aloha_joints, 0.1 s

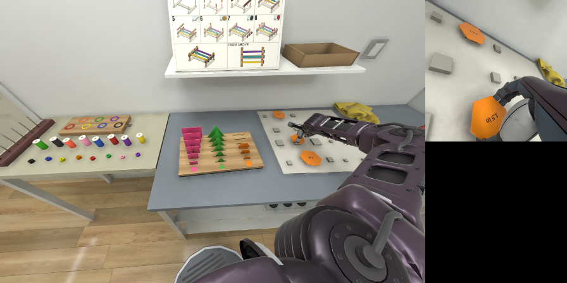R joints 93 90 -124 71 -121 38 -112, 362 -665 35, 1 -2 -100, 47 -88 2, 59, tips 13 4 104, 20 76 105, 5 76 105, -8 34 53, -17 33 48. Torso joints 636. Base. Head -28 47. Camera 121 -42 557, 60 -32 -73, -47 -88 0
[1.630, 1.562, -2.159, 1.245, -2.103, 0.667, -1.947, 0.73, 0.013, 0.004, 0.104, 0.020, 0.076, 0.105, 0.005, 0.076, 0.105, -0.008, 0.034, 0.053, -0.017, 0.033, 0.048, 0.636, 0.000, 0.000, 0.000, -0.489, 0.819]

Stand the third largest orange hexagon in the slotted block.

[1.670, 1.599, -2.105, 1.280, -2.105, 0.740, -2.006, 0.54, 0.014, 0.012, 0.104, 0.019, 0.072, 0.106, 0.005, 0.070, 0.105, -0.008, 0.034, 0.051, -0.018, 0.033, 0.046, 0.636, 0.000, 0.000, 0.000, -0.491, 0.819]
